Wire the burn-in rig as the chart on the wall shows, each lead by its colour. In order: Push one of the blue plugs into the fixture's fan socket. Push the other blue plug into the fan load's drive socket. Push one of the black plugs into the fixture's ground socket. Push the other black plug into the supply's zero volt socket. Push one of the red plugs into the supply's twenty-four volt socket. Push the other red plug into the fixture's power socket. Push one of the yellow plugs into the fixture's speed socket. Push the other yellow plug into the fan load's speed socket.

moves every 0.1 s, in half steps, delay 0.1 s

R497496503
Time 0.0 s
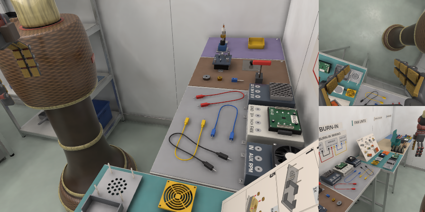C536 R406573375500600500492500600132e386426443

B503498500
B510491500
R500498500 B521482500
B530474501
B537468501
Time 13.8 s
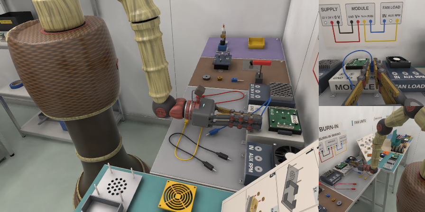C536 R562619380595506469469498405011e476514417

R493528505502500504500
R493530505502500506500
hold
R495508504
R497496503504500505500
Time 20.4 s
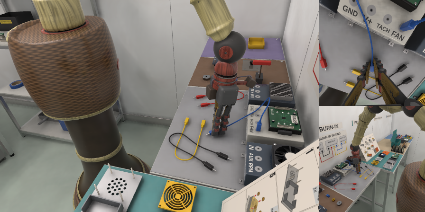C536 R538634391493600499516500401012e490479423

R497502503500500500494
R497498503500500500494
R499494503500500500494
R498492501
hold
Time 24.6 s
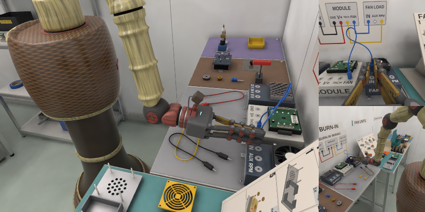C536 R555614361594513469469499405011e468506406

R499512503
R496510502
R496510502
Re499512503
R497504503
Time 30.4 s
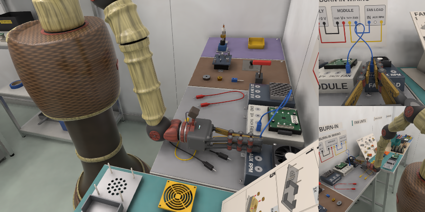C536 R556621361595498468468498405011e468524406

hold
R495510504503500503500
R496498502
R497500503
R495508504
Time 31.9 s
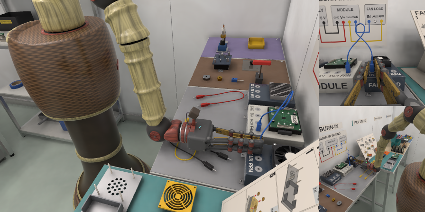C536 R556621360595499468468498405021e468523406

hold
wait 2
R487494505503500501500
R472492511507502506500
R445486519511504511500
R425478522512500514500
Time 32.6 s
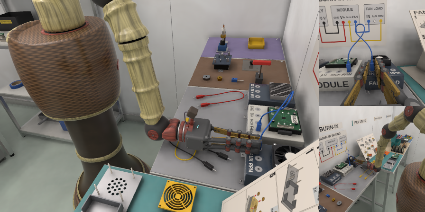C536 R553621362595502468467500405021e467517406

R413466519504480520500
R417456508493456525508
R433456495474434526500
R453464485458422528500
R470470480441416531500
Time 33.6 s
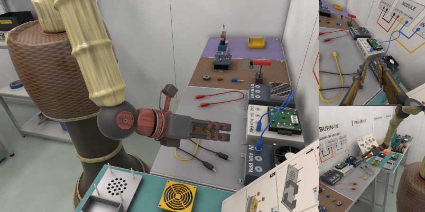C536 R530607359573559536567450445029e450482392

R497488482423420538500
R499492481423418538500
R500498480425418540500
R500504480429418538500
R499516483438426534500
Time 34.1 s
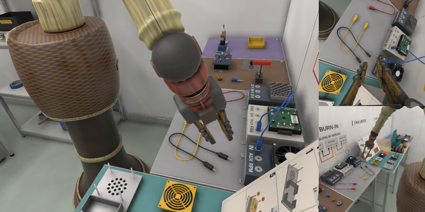C536 R530607354525595518590470533029e464470404

R501524482451438527500
R500526485469460519500
R498524490485482511500
R498514494
R498504501
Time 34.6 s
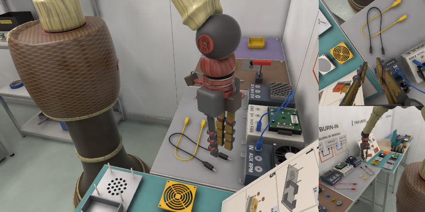C536 R530613351505600495573500568029e471473409

hold
hold
hold
R476528525
R454558545
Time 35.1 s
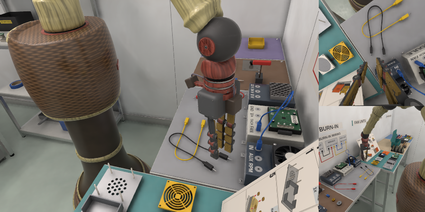C536 R530614351505600495573500568029e471473409

R451572549
R471558529499502498500
R486546514
R494538507
R500522500
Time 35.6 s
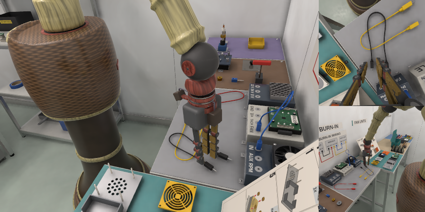C536 R523629359505600495574500567029e471480409

R498518501
R500510500
R497506503500500500471
R499500503
R498496501
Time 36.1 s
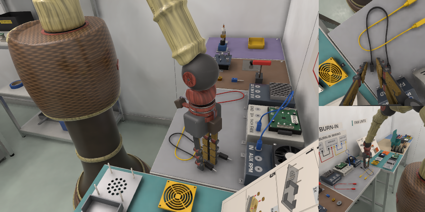C536 R523634359505600495574500567029e472483408

hold
hold
hold
hold
hold
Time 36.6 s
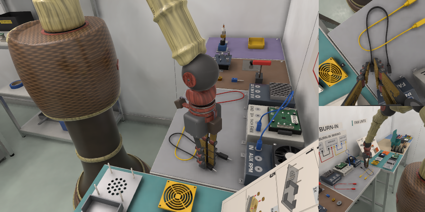C536 R523634359505600495574500568012e472483408

hold
hold
hold
hold
R498484501
R496468502497500499500
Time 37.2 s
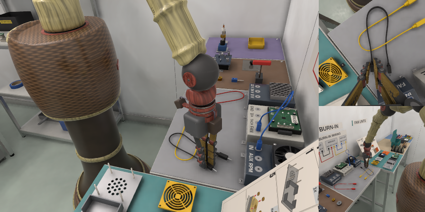C536 R523633359505600495574500568011e472482408

R497438503497500497500
R492414508498502496500
R492386512501510493500e469424524
R486372519509520490500e459418526
R483364522516530487500
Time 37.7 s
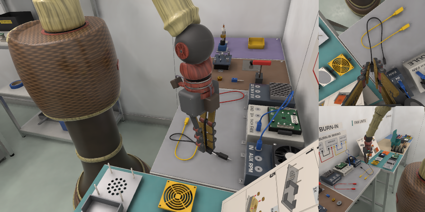C536 R522612361510599494578496562011e464464414

R479362524522538485500
R475364523526546480500
R473362520533552475500
R468362517537558469500
R466362512542562465500
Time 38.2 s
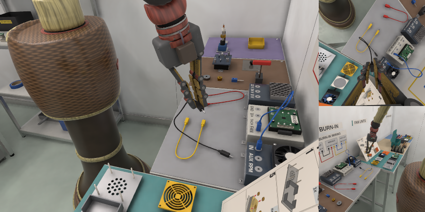C536 R516578366530595508592469523011e446442421

R464368506545562462500
R466380501546560459500
R474406500541552463500
R485430500535542468500
R494448502532536472500
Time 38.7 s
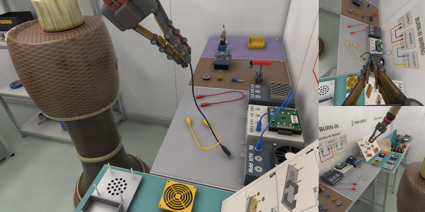C536 R509552366563576516575444466011e428431426

R501460508531532474500
R508472514532528474500
R515482520532526474500
R523492525535526475500
R529504529535524475500
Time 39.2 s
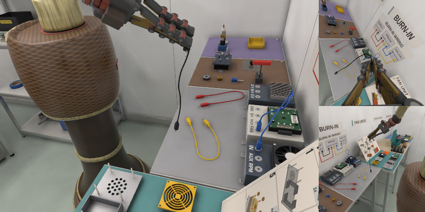C536 R512546370582555516550444434011e425433426

R535514531536524477500
R537524532537522478500
R535530531537522480500
R529536529535524481500
R521544524534526484500
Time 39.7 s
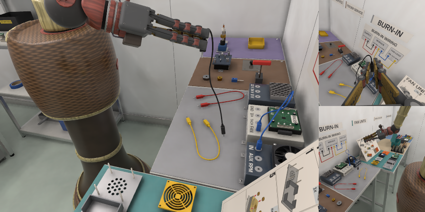C536 R521553377593534512526463411011e430442420

R515548520533528486500
R509552516531530487500
R505556513528530490500
R505560513527530491500
R509566511525530492500
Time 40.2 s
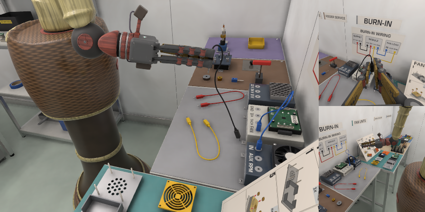C536 R525567380597523496499487401011e437454417

R525582520523532493500
R545596531519530494500
R566600544513524495500
R580592551506516493500
R590582556501508493500
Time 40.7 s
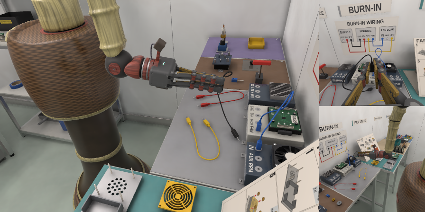C536 R538590387596518478477502403011e456475419

R595574558496502491500
R598570559494496490500
R595566558494492490500
R586558551494490490500
R571546542494490492500
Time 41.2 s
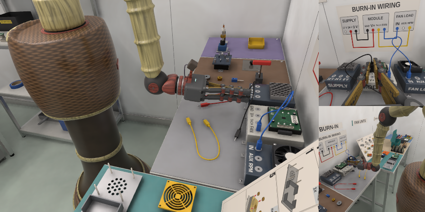C536 R562608400597509479479500402011e475500427

R549532529496492495500
R531516517497494497500
R513504510e502522506
hold
hold
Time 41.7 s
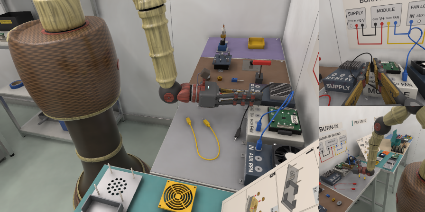C536 R569614404598506483483499401011e478509430

hold
hold
hold
hold
hold
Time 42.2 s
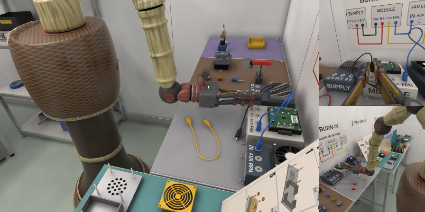C536 R570614404598506483483498401011e478509430

hold
hold
hold
hold
hold
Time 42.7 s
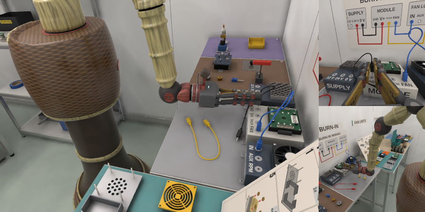C536 R570614404598506483483498401011e478509430

hold
hold
hold
R499504503
R498512505
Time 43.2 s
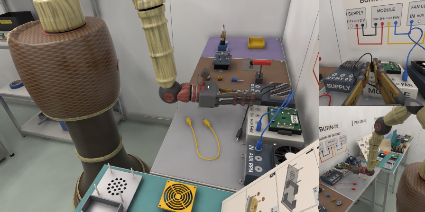C536 R570614404598506483483498401011e478509430

R498516505
R497514503
R498510501
R496508502
R496506502
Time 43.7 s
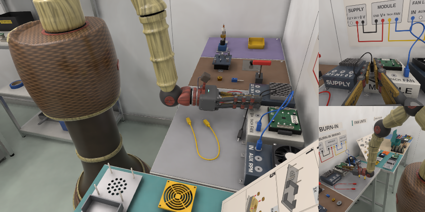C536 R570618405598505483484498401011e479513430

hold
hold
hold
R496504502
R494512502
R493520503501500502500
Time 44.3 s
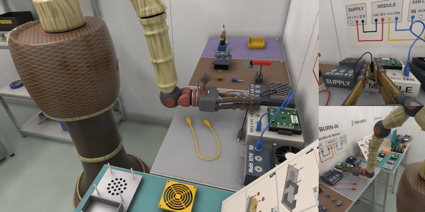C536 R570619405598505483483498401011e479515430

R493528505500500504500
R492528506500500506500
hold
R493508503
R494496502502500506500
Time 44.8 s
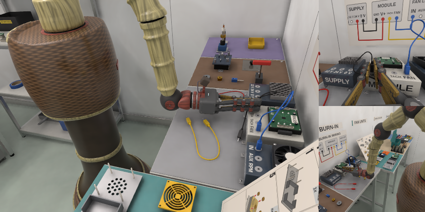C536 R570620405599504484484498401011e479517430

R494500502
R493506503
R491508504
hold
hold
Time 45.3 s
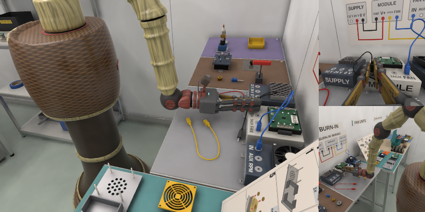C536 R570620405599505484484498401011e479516430

R494502502
R498498501501500502510
R498496501
hold
hold
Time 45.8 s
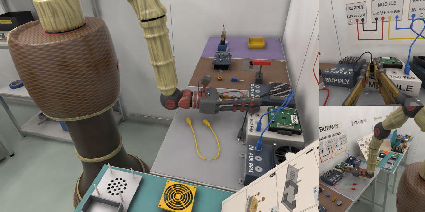C536 R570620404599505484484498401011e479516430

hold
hold
hold
hold
hold
R486496504501500502500
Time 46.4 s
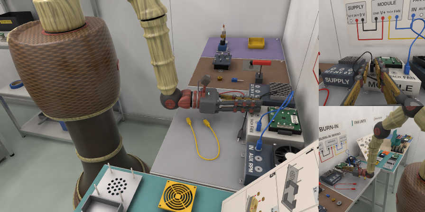C536 R570620404599506484484498401021e479515430

R470494506504502505500
R446488510506504510500
R427480511512500514500
R419468503525486513500
R422462494537470511508
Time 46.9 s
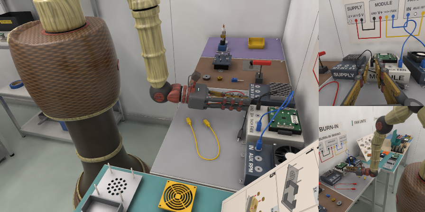C536 R557617406598516486485507401021e473504426

R440462481538454508500
R460468476530444509500
R480472472515438515500
R488476470501434523500
R494476470483430533500
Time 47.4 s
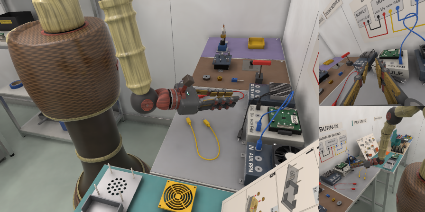C536 R548610400590526534527527408029e461494406

R496476469469430541500
R501476467453434548500
R506478467442440552500
R509482468432446556500
R511486469428452556500
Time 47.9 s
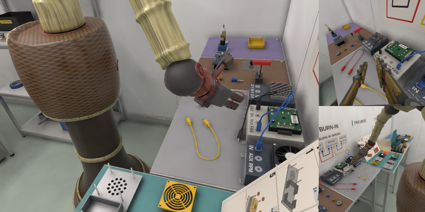C536 R548606393543574552565515425029e469477407

R513494469423460554500
R515498468422466547500
R514506470427472539500
R512514471438476528500
R508522477458484518500
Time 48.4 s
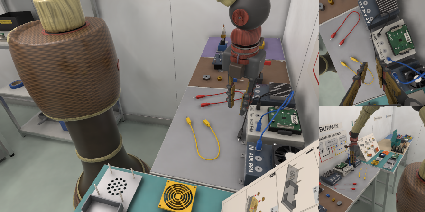C536 R551608385500600504580502441029e483469425

R505522485478492509500
R501512491
R498502496
hold
hold
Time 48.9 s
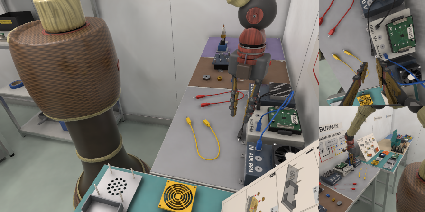C536 R552611383496600495582500443029e486472427

hold
hold
R491514493495492493477
R485532485491482484500
R479550481488474477500
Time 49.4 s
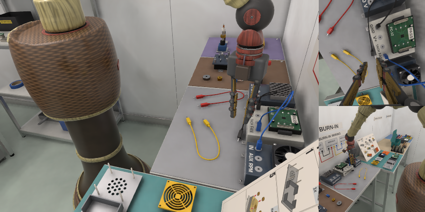C536 R551615382501600492585495448029e485472426

R485552478487470473500
R490552482488472477500
R499546487490478480500
R507542491493488488500
R507542495
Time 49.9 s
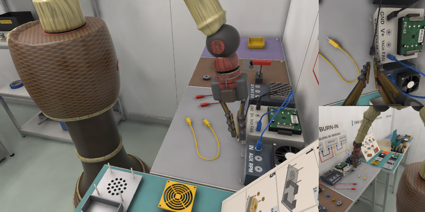C536 R550628377520597485591476467002e482477423

R506532498
R504520498
R498508501
R494502502500500500500
R489500505501502502500
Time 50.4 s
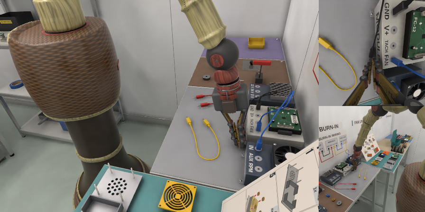C536 R551634376521597485591475467002e484482422

R485498506502506504500
R478496514503512507500
R468498522505520511500
R464498528506526515500
R462500529508530514500
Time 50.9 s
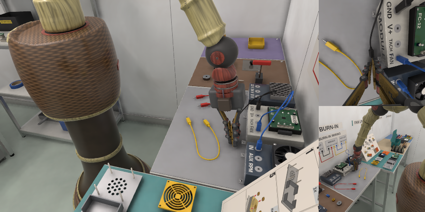C536 R545634380512598486588483455002e484481423

R472496522507528512500
R477494518506522510500
R488484507506516508500
R498470501506514508527
R514454507506518508500
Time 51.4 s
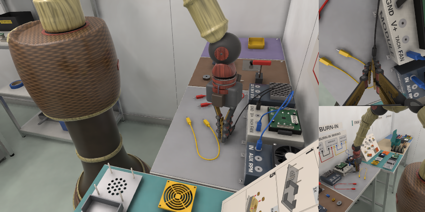C536 R542631383501600490579493439002e485480424

R523450525508522508500
R530458535505522507500
R529470533504520505500
R514486522
hold
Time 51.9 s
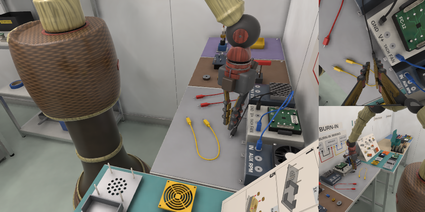C536 R548623389495600495568500426020e488478428

hold
hold
hold
hold
hold
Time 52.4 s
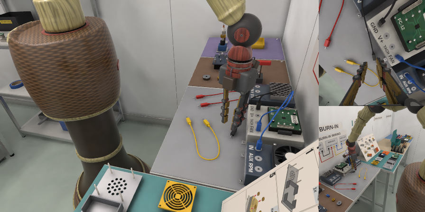C536 R548624389495600495568500426029e488478428

R509504507504488490492
R516510513511474478500
R514514514515466472500
R510512509513468473500
R507518506508480482500
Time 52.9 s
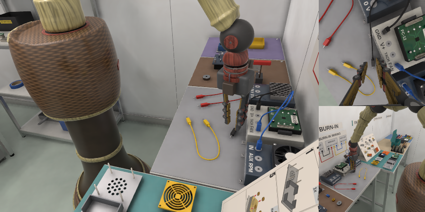C536 R551627391511599503580493441024e485478425

R504522505
R504524505
R502518504
R501510502
R498506501499500498479
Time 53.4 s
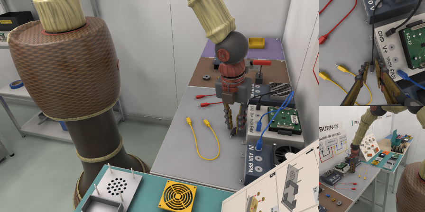C536 R552632391514599505582491444021e486482424

hold
hold
hold
hold
hold
